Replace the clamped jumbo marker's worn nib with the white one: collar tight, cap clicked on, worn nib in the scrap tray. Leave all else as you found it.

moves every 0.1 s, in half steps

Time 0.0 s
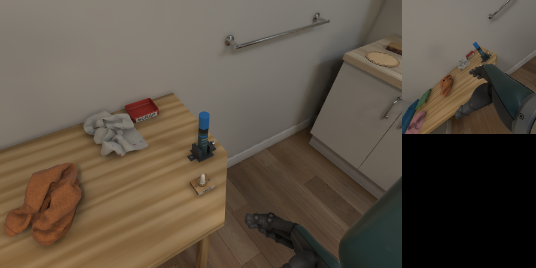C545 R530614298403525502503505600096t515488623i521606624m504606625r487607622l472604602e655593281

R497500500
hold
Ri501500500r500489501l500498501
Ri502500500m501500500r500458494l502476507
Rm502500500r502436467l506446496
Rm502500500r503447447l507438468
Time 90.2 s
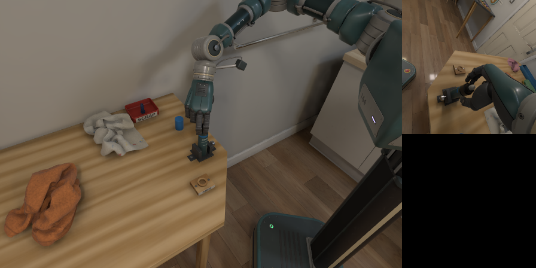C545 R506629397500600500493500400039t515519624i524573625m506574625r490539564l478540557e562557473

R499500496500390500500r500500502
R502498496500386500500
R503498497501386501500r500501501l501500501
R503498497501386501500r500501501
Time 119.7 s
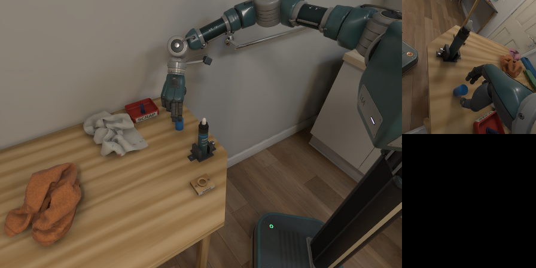C545 R485645428500600500489500401046t515517624i524578625m506577625r490540566l479539560e557566469

R504520496
R504532496
R502536496t500504500i500498500m500497500
R503532497t500505500i500496500m500495500
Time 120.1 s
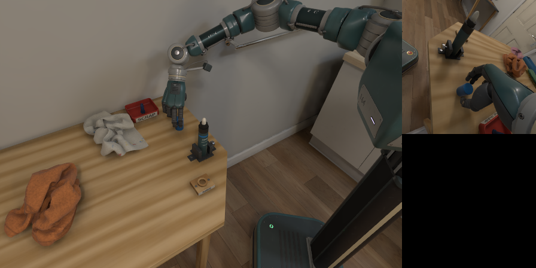C545 R485651428500600500490500401045t515517624i524577625m506577625r490540566l479539560e557569468

R501518499
R503508497i500496500
Rt501505499i499498500m500498499l500500499
Rt500501500i500499500m500499500l500499500
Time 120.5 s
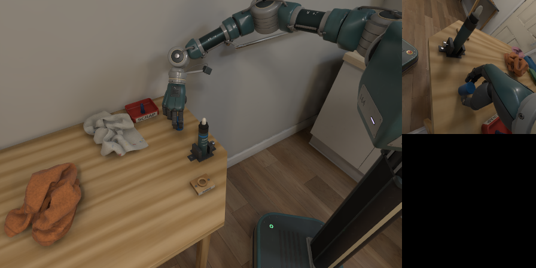C545 R486654428500600500489500401035t515522624i524573625m506572625r490540566l479539560e556571467

Rt500503500i500499500m500498500
Rt501508499i500495500m500495499r500501498l500500498
Rt500503500i500496500m500496500r500501500l500501500
Rt500502500i500496500m500496500r500500501
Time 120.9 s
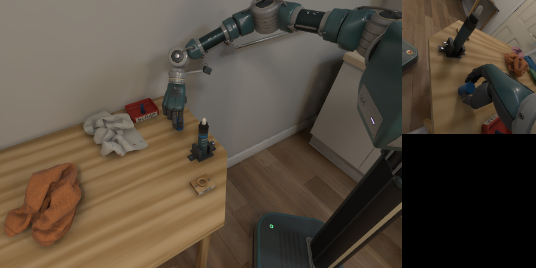C545 R486654428500600500489500401027t515526624i524569625m506569625r490541565l479539559e556571467

Rt499496501i500496501m500501501l500500501
Ri500496500
Rt500498500i500495500
Ri500494500
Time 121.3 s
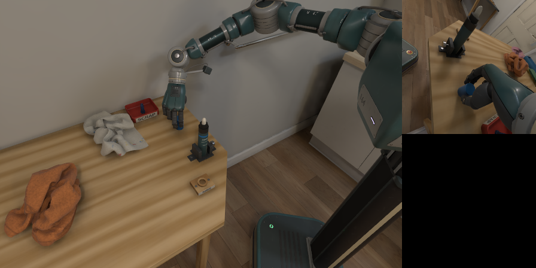C545 R485654428500600500489500401029t515523624i524565625m506570626r490540566l478539560e556571467

Rt500502500i500499500m500499500
Rt501510499i499498499m500495499r500500499l501500499
Rt501514497i499497498m500494498r500500497l501500497
Ri499495498
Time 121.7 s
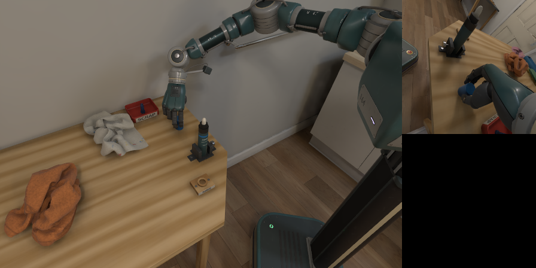C545 R485654428500600500489500401025t515526624i524565625m506567625r490540565l479539558e556571467

Rt501512497i499491498m500494498r500500497
Rt501513497i499490498m500493498r500500497l501500498
Rt502515496i499489497m500492497r500500497l501500498
Ri498490497m500493498r500500497l500500498
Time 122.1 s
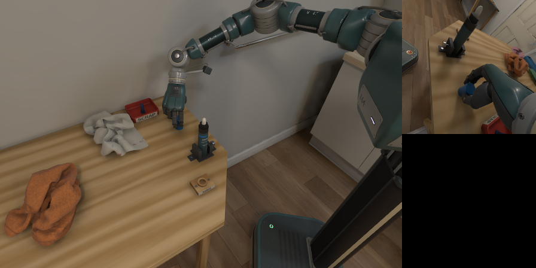C545 R486654428500600500489500401024t515526624i524564626m506567625r490540562l479539556e556571467

Rt502516496i498491497r500500497l500500498
R501496499l500500498
R501486499r500501497l500501498
R503472497
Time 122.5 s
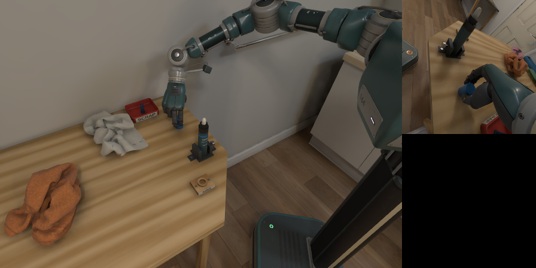C545 R485652428500600500489500401024t515526624i524564625m506566625r491540558l479540553e556571468

R506444492500498500500
R511420485500496500500r499501499l500501499
R519402470500492500500
R531400457500490500500
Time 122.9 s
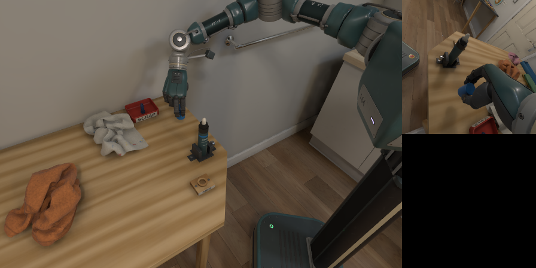C545 R488636424500600500494500400024t515526624i524564625m506566625r490541557l478541552e559562471

R540402443500488500500r500502499l500501499
R547410435500488500500
R550420427500486500500
R554428423500486500500
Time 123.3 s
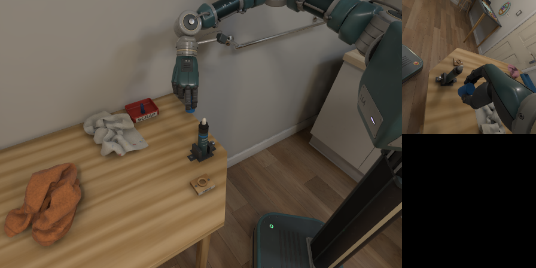C545 R497618411499600500503500400024t515526624i524564625m506566625r490543556l478542551e562551473

R553444421499484499500e496464490
R550460427499484499500
R537486446499488499500
R525508468500490500500
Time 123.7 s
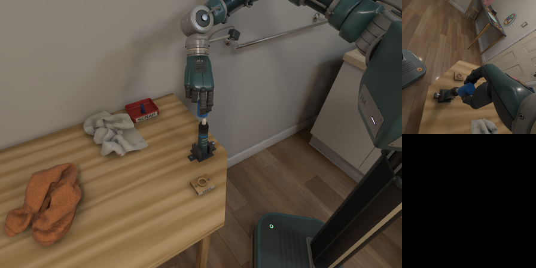C545 R505611398500600500512500401024t515526624i524564625m506566625r490543556l478542551e561545471

R511524485
R505530493
R503526497
R503518497
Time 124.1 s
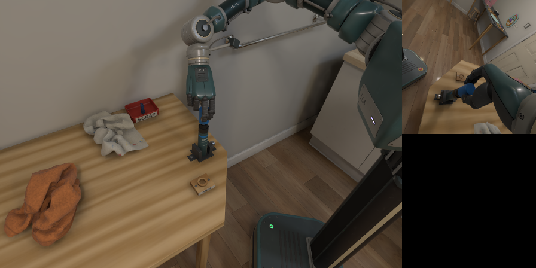C545 R507617397500600500514500401024t515526624i524564625m506566625r490543556l478542551e560548470

R501508499
R501504499
hold
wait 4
R504500499
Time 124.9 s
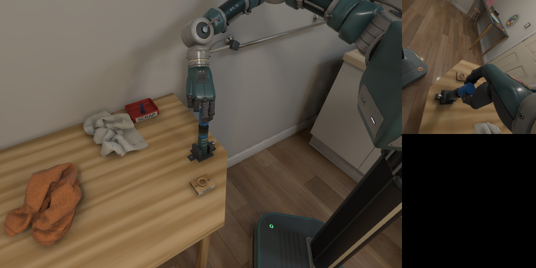C545 R507618397500600500514500401024t515526624i524564625m506566625r490543556l478542551e560548470

R507500502
R506502500
hold
R499502496
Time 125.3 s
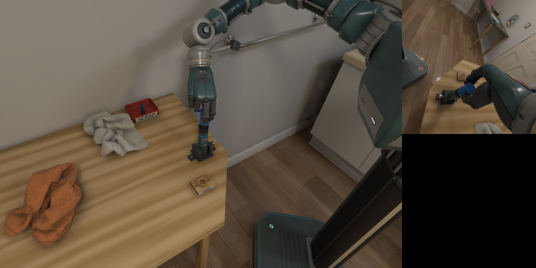C545 R507618397500600500514500401024t515526624i524564625m506566625r490543556l478542551e560549471

R499502496
R502504496
R502502496
R502502496
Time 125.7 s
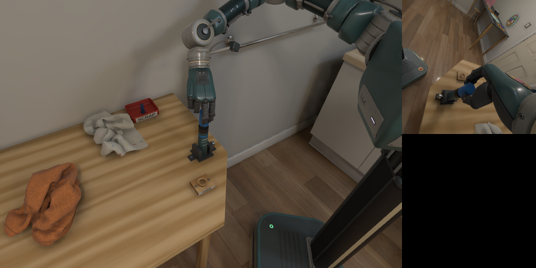C545 R507619397500600500514500401024t515526624i524564625m506566625r490543556l478542551e560549470

R500502497
R501504499
R501504499
hold
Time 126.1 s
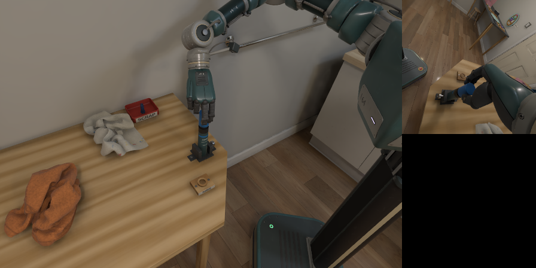C545 R507620397500600500514500401024t515526624i524564625m506566625r490543556l478542551e559549470

R503500497
hold
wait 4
R501502499t503524492i498487495m499490496
R501506499t504531489i498483494m499487495
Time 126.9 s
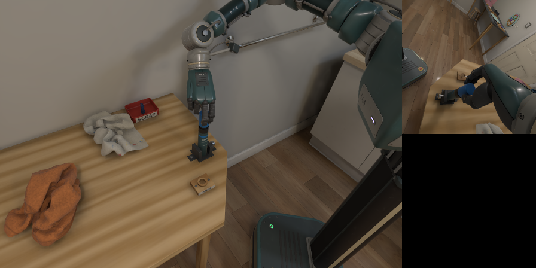C545 R507620397500600500514500401023t515526624i524564625m506566625r490543556l478542551e559549470

R501508499t504532488m499486494
R503508497i497483494
R503508497
R503510497
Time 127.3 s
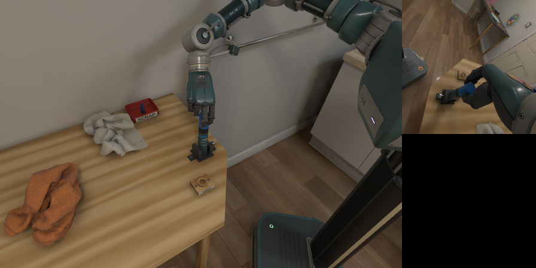C545 R507622397500600500514500401023t514527624i524564625m505566625r490543556l478542551e559550470

R503512497t505533487i497481493m500485494
R503514497t506537484i497479492m500483493
R501518499t506541481i497477491m500481492
R501522499t507543479i496476490m500481491
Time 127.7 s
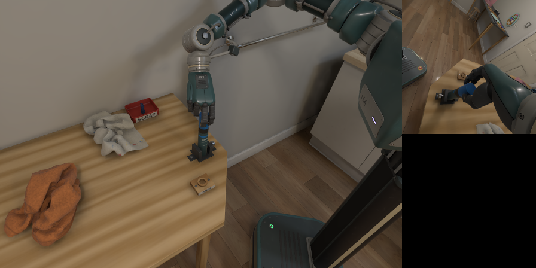C545 R507622397499600500514500401021t515527624i526563625m505565624r490543556l478542551e559551470

R503524497
R503528497t506543479i494479491m500480491
R504530499
R503532500
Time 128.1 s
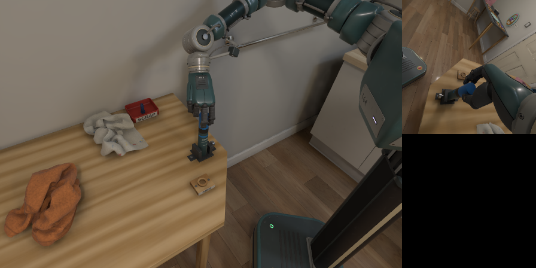C545 R507623397499600500514500401021t515527624i526562625m506565624r490543556l478542551e559551470

R504532499
hold
hold
R503514500t505538484i495483494m499485494
R503502500t504531489i496487496m500488496r500501499
